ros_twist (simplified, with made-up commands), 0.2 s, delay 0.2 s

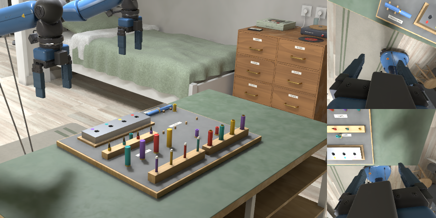R 606 -185 1051, 1 0 -100, 0 -100 0, 94. L 496 335 1051, 1 0 -100, 0 -100 0, 94. Base. Camera 1525 -1070 1474, -49 79 -36, 84 53 3

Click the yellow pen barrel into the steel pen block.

right_twist: {linear: {x: 0.010, y: 0.000, z: -0.005}, angular: {x: 0.00, y: 0.00, z: 0.00}}
right_gripper: {position: 0.094}
left_twist: {linear: {x: 0.010, y: 0.000, z: -0.004}, angular: {x: 0.00, y: 0.00, z: 0.00}}
left_gripper: {position: 0.094}
cmd_vel: {linear: {x: 0.103, y: -0.009}, angular: {z: -0.08}}
